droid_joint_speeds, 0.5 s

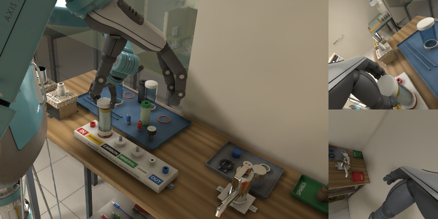R joints 98 55 -43 110 79 -115 45, 418 -302 544, 0 0 -100, 100 -1 0, 96, tips 15 -12 123, 21 106 124, 4 106 125. L joints 80 45 -99 115 97 -107 -138, 296 254 173, 2 2 -100, 85 -53 1, 49, tips 16 -13 124, 24 -76 125, 6 -76 125. Torso joints 448. Base. Camera 425 -706 771, 8 84 -53, 99 -3 10

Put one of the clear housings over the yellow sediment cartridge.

[0.00, -0.01, 0.00, 0.00, 0.00, 0.00, 0.00, 0.00, 0.000, 0.000, 0.000, 0.000, 0.000, 0.000, 0.000, 0.000, 0.000, 0.02, 0.13, 0.01, -0.15, 0.28, 0.27, 0.45, 0.46, -0.003, 0.082, 0.022, 0.005, -0.041, 0.008, 0.001, -0.039, 0.010, 0.000, 0.000, 0.000, 0.000]
